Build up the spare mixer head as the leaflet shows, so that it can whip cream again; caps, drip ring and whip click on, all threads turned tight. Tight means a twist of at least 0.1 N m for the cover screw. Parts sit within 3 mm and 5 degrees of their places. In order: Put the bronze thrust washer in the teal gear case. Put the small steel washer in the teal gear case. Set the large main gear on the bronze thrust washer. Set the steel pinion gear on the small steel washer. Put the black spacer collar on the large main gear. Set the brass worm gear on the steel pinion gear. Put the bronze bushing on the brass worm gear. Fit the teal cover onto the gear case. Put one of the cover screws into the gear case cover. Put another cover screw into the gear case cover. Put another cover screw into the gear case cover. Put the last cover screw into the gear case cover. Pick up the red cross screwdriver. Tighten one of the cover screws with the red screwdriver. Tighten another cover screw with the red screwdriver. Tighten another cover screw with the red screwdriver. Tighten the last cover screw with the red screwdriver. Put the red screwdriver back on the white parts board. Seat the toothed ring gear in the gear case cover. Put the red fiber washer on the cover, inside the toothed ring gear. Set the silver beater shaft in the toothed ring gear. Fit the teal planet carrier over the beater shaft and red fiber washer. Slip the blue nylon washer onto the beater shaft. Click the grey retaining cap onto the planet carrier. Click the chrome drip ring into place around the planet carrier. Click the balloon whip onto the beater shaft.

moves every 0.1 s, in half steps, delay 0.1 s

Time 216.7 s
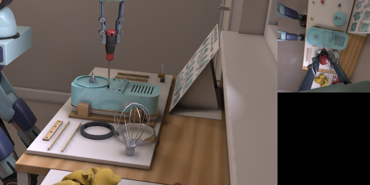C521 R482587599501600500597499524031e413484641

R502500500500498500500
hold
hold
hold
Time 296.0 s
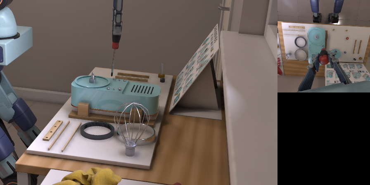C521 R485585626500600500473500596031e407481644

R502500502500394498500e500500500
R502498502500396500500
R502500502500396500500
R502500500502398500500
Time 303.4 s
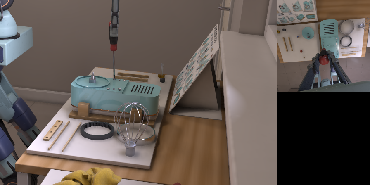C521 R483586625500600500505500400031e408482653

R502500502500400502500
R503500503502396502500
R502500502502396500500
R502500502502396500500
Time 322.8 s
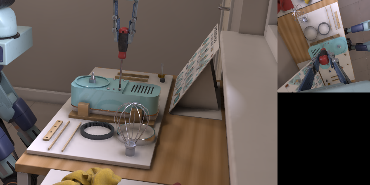C521 R492585601500600500403500525031e418486633

R505506495500548500500
R503506495498548498500
R503508497498548498500
R503508495498548500500
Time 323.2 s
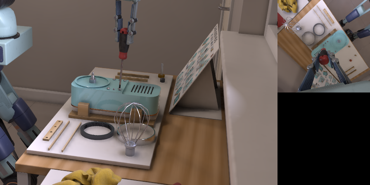C521 R493586601500600500418500557031e419487634

R503508495498546500500
R501508496498546500500
R501508496498548498500
R501508494498548500500
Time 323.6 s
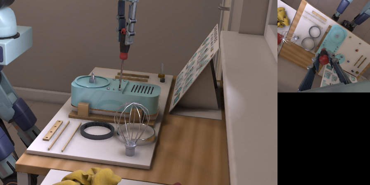C521 R494586600500600501443500582031e420487635

R503508495498548500500
R501508496498548500500
R501508496498548500500
R501508494498548500500
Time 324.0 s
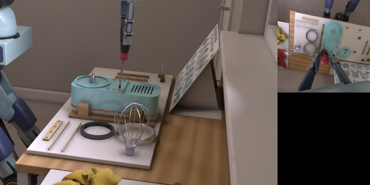C521 R494586599500600501475499597031e421488637

R499508494498548500500
R499506494498548500500
R499508496498546500500
R499508496498548500500
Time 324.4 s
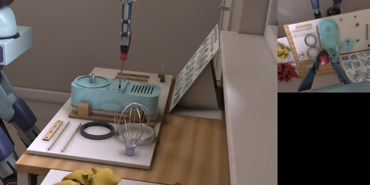C521 R494586599500600501511499599031e422488638

R497508497498548500500
R497508497498548500500
R497508497498548500500
R497508495498548500500
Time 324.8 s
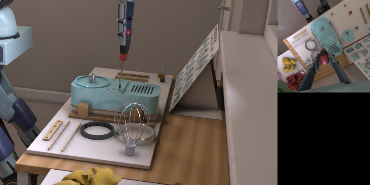C521 R493586598500600501545499589031e423488639

R497508497498546500500
R497508497498548500500
R497508497498548500500
R497508497498548500500
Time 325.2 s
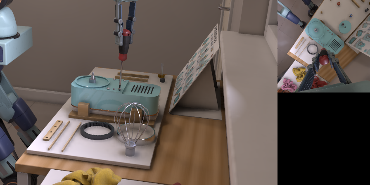C521 R493586597500600501573499568031e423488640

R497510497498548500500
R496508499498548500500
R496508499498548500500
R496508499498548500500
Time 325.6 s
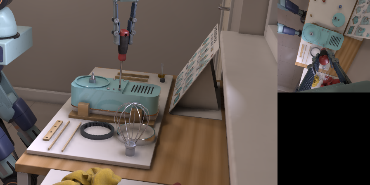C521 R492586597500600501592499538031e424488642

R498508498498548500500
R496508499498548500500
R496508501498548500500
R496508501498548500500
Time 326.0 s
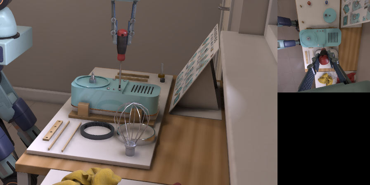C521 R491586597500600501600500503031e424489644

R498506500498548500500
R498506500498548500500
R498508500498548500500
R498508500498548500500
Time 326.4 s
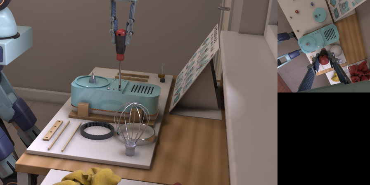C521 R490586597500600501595500468031e424489646

R498508502498548500500
R497508503498548498500
R497508503498546498500
R498508502498546500500
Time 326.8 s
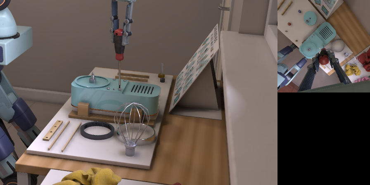C521 R490586598500600500578500437031e425489648

R500508502498548500500
R500508502498546500500
R500508500498528500500
hold
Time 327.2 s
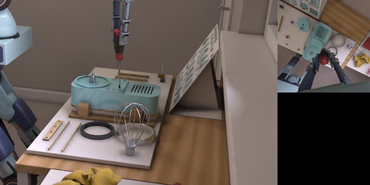C521 R489586598500600500553501415031e426490650

hold
R502496500
R502486500498494498500
R500486500500458498500
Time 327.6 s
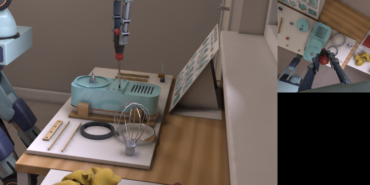C521 R490585598499600500552500415031e426490651

R498494502502418500500
R502500502500398500500
R503500503500396500500
R501498504502398500500
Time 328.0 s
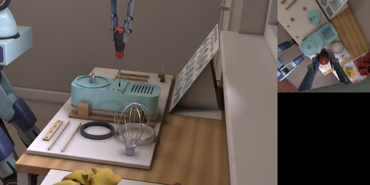C521 R490584599500600499592499461031e423488647

R500500502502398500500
R500500502502396500500
R501500504500396500500
R501500504500398500500
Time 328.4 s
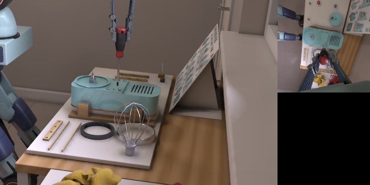C521 R490584599500600500593499538031e420487643

R500500502500398500500
R500500502500396500500
R501500504502398500500e498500492
R500500502502396500500
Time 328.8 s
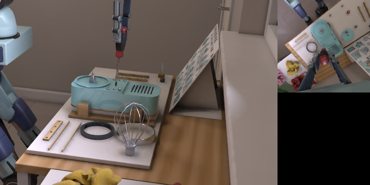C521 R490584600500600500539500592031e418486640

R503500503500396500500
R502500502500396500500
R500500502500396500500
R500500502502398500500
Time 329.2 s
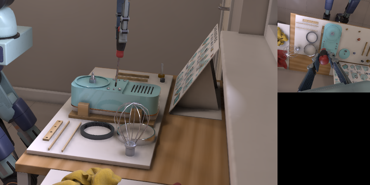C521 R490584600500600500462500592031e418486638

R501500504502396500500
R501500504500396498500
R500500502500396498500
R500498502500396500500
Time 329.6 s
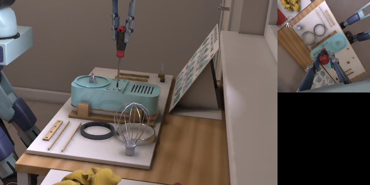C521 R491584601500600500407500538031e416485635

R500498502502398500500
R500500502502396500500
R501500504502402498500
R500500502500440498500
